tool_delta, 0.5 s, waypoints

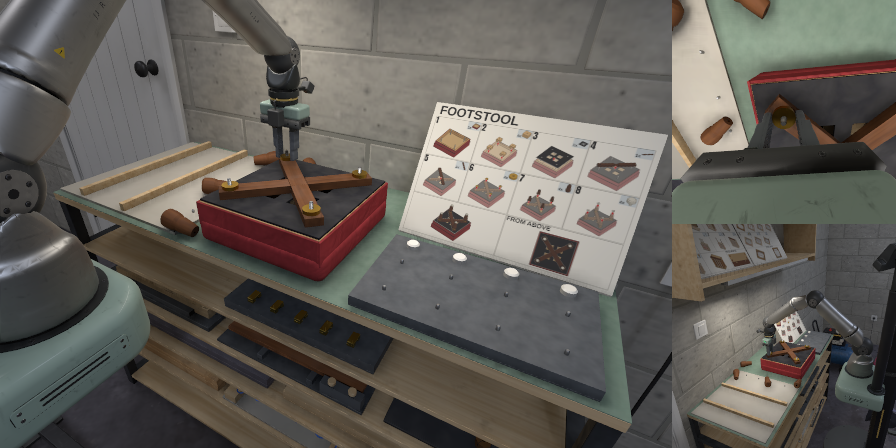R -114 325 892, 0 100 0, 87 0 -50, 33. Base. Camera 457, 1 51 86, 100 -2 0

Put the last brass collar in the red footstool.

R500500500500500500524
